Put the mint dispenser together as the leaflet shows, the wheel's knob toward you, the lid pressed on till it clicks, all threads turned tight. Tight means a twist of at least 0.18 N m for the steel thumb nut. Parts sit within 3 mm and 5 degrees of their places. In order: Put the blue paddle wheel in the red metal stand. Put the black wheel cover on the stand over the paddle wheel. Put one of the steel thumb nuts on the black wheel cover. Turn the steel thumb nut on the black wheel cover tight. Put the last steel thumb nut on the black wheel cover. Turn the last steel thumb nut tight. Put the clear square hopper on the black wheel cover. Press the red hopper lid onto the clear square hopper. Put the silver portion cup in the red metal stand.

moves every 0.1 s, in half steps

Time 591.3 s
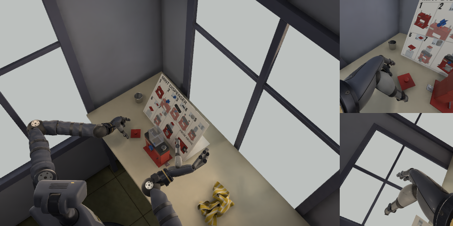C558 R520784391532477592595501468096t515488623i521606624m504606625r487607622l472604602e514805286 L438904481557582500500500400071t515512623i515397624m506456574r490460566l479461559e331856452

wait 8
L502504500t500498501i500501500
L504506500t500495502i500503501
L504506500t500490502i500505501m500500499
L504506500t500494501i499501500m501500500
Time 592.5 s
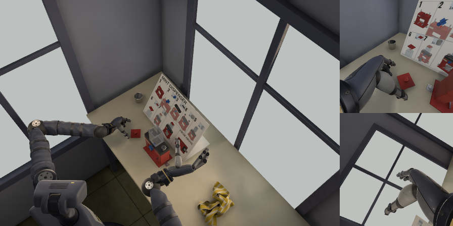C558 R520784391532477592595501468096t515488623i521606624m504606625r487607622l472604602e514805286 L439905481557582500500500400063t515507625i516401626m506456574r490460566l479461559e331856453

L504508500t500494501i500504501m500500499
L504508500t500484501i500516502m500500497r500500498l501499498
L504506500t500497499i500503499m500500501r500499500l501500500
L504506500t500501499r500500501l500500501
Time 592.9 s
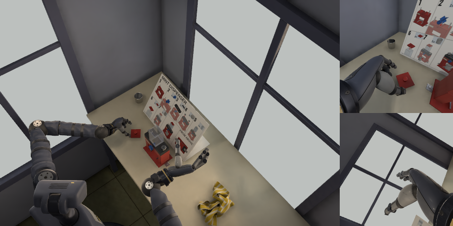C558 R520784391532477592595501468096t515488623i521606624m504606625r487607622l472604602e514805286 L440907481557582500500500400045t515494626i515412627m506456572r490460565l479461558e332857453

L504506500t500504499i500495498m500500502
L504506500t500497500i500502500
L504506500t501484500i501515501m500500497r500499498l500500498
L504506500t500497500i500505500m499500500r500499500l501500500
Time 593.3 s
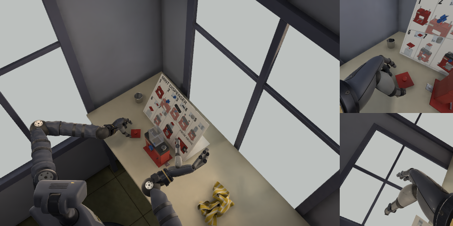C558 R520784391532477592595501468096t515488623i521606624m504606625r487607622l472604602e514805286 L441908481557582500500500400049t515496625i515409626m506456574r490460566l479461560e333858453

L506508500t500498499i500502499m500500501
L506508500500498500500t500495499i500504499m500500501r500501500
L504508500t501481498i501517499m500500497r500500497l500500498
L504506500t500496500i500505500m501500500r500501500l499500500
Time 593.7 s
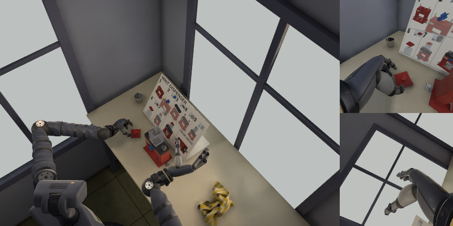C558 R520784391532477592595501468096t515488623i521606624m504606625r487607622l472604602e514805286 L442910481557582501501500400030t516484624i516421625m506456573r490460565l479461559e335859453

L504506500t500495500i500507500m500500499r499500500l500500499e506494503
L506508500t499504500i499499500m500500502r500500502l500500501e506496503
L506508501t499501500i499500500
L508510499t499499500i499501500
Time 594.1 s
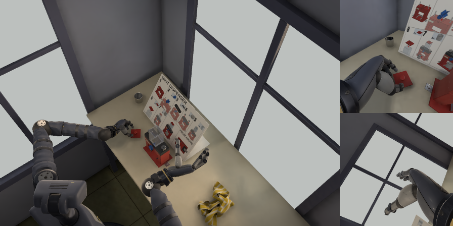C558 R520784391532477592595501468096t515488623i521606624m504606625r487607622l472604602e514805286 L443911481557582501501500400025t515481624i515426625m506456574r490460566l479461559e336859454

L508512499t500494499i500507499m500500499r500500499
L508514499t500498500i500503500m500500501r499500500
L512516499t501494500i501506500m500500499r500500499
L514518499t501485497i502514497m500500497r500500498l500499498
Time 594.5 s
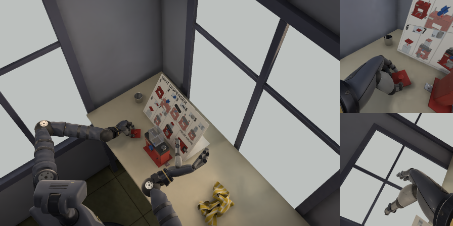C558 R520784391532477592595501468096t515488623i521606624m504606625r487607622l472604602e514805286 L445915481557582501501500400020t515478624i515429625m506457574r490460566l479461559e339860454

L510512499t500498500i500503500m500499500r501500500l501500500
Lt499505501i499494501m500500502r500500501
L500500500m500500502l500500501
L498500500t500505501m500500501l500500501
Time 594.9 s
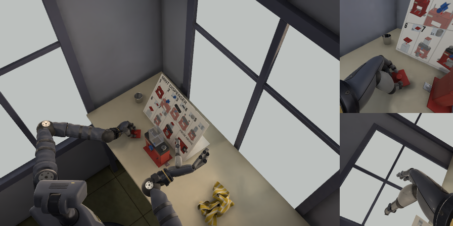C558 R520784391532477592595501468096t515488623i521606624m504606625r487607622l472604602e514805286 L447916481557582501501500400019t515477624i515430625m506456574r490460566l479461559e340861455

Lt501496500i500504500
Lt500494500
Li500505500
Lt500496500i500505500
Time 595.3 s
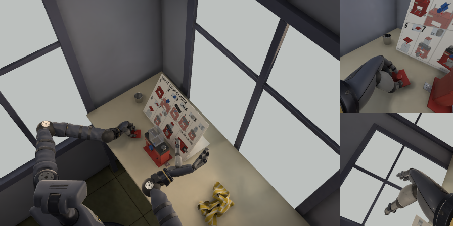C558 R520784391532477592595501468096t515488623i521606624m504606625r487607622l472604602e514805286 L446916481557582501501500400013t515473624i515433625m506456574r490460566l479461560e340861455

Lt500496500i500505500
Lt500496500i500505500
Lt500496500i501505500
Lt500496500i501505500
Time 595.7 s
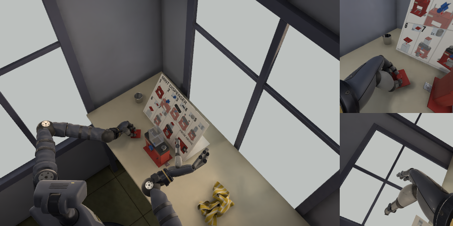C558 R520784391532477592595501468096t515488623i521606624m504606625r487607622l472604602e514805286 L446916481557582501501500400007t515469624i515438626m506456574r490460566l479461560e340861455

Lt499500500i500502500
Lt500490497i501511496m500500498r500500499l500500499
Lt502479492i503521491m500500497r500500497l500500497
Lt503472488i505526487m500500497l501500497
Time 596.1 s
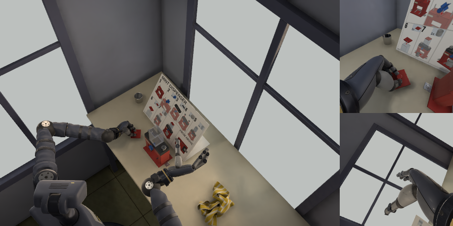C558 R520784391532477592595501468096t515488623i521606624m504606625r487607622l472604602e514805286 L446916481557582501501500400004t515467624i516441625m506456573r490460565l479461559e340861455

L500496500t503476490i504522490m500500497r500500497
L500478500t502485495i503514495m500500497r500500497l501499497
L500456500t501490497i501510496m500500497
L502430498500504500500i499511496m500500497r500500497l500500498
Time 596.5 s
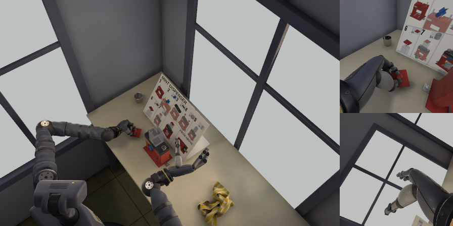C558 R520784391532477592595501468096t515488623i521606624m504606625r487607622l472604602e514805286 L446912481557582501501500400003t514466624i518441625m506456569r490460561l479460555e339860455

L502410498498510502500t503489497m500500497r500500497l500500498
L504400498498514504500m500500497l500500498e490454503
L506398498498518504500e494452502
L506396498498522504500m500500497r500499498l500499498
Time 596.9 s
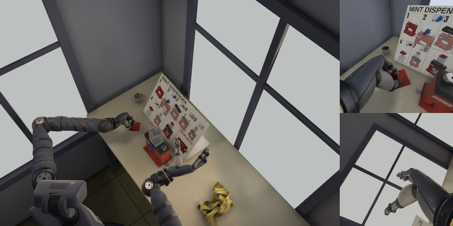C558 R520784391532477592595501468096t515488623i521606624m504606625r487607622l472604602e514805286 L447894480556583496493500400004t515467624i516441625m507456566r490460558l479460553e337851455

L506396498498524504500
L508398495496524504500
L510398495496524502500m500499499r499499499l500499499
L512398495496526502500e514464503
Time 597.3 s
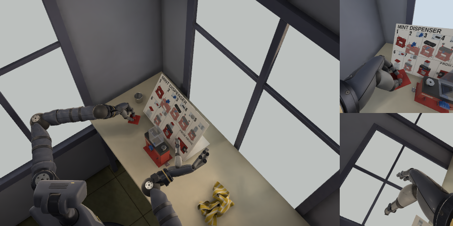C558 R520784391532477592595501468096t515488623i521606624m504606625r487607622l472604602e514805286 L449868479551584483473497404004t516467624i516441625m507456563r490459557l478459551e338844456

L513398491496528502500e524460504
L521400484496530500500r500498500
L528408478496530498500
L543420466494532499500
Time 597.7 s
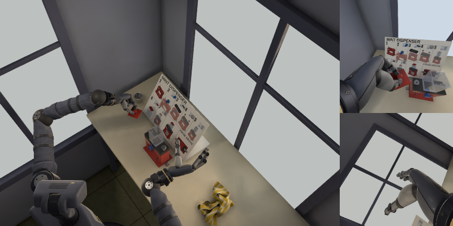C558 R520784391532477592595501468096t515488623i521606624m504606625r487607622l472604602e514805286 L453847475545584470453494412004t516467624i516441625m507455563r490457556l478458551e345836457

L557436455494532497500
L568462444494530495500
L573486436494528495500t501487496i502512496e564492503
L575502434494526495500t501489496i502511496r500500499e564496501
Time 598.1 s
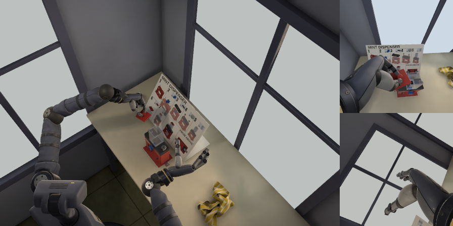C558 R520784391532477592595501468096t515488623i521606624m504606625r487607622l472604602e514805286 L467838463539581456433491426004t516467624i516441625m507455563r490457556l478458551e359833458

L573510438494524495500e560504499
L558532449494520495500
L541550464494516495500
L519552482496512494500t501485495i502513495
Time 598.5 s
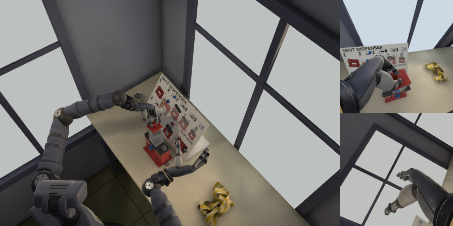C558 R521784391532477592595501468096t515488623i521606624m504606625r487607622l472604602e514805286 L480844452534577446422491438004t516467624i516441625m507455563r490457556l478458550e369836458

L504540496t500488497i501510497
L498522500
L500506500500500500500
Li502511496
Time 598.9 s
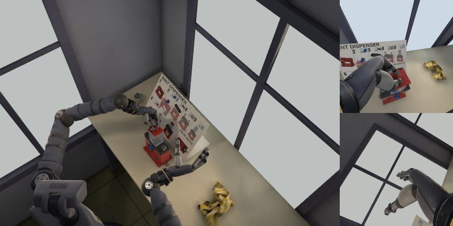C558 R520784391532477592595501468096t515488623i521606624m504606625r487607622l472604602e514805286 L480849451534576445421492440004t516467624i516440625m507455563r490457556l478458550e369840458

hold
L500500502500502500500
L498504504500506502500
L499506506500512502500
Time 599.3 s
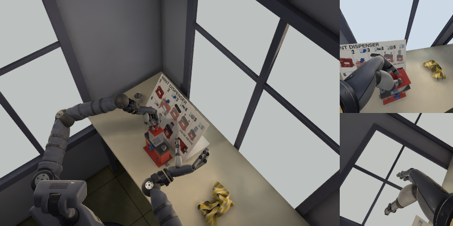C558 R520784391532477592595501468096t515488623i521606624m504606625r487607622l472604602e514805286 L480850451532577444419491442004t516467624i516441625m507455563r490457556l478458550e370840458

L500506504500510500500
L500508502
L500506504
L501502508
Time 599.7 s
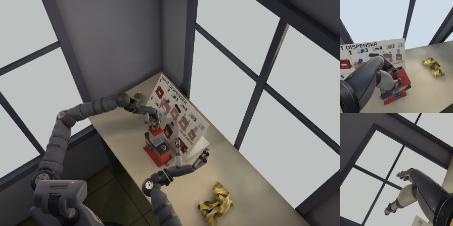C558 R520784391532477592595501468096t515488623i521606624m504606625r487607622l472604602e514805286 L480851452529577443417491445004t516467624i516441625m507455563r490457556l478458550e370841458

L501500508502500500500
L500500504508500499500
L500500498514500499500
L498502494516500499500
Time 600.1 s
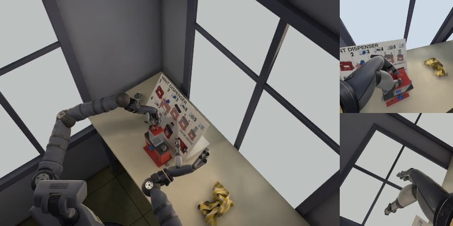C558 R520784391532477592595501468096t515488623i521606624m504606625r487607622l472604602e514805286 L480852453529580447417494445004t516467624i516441625m507455563r490457556l478458550e370841458

L497502492514500497500
L499504492508500497500
L500506494
hold
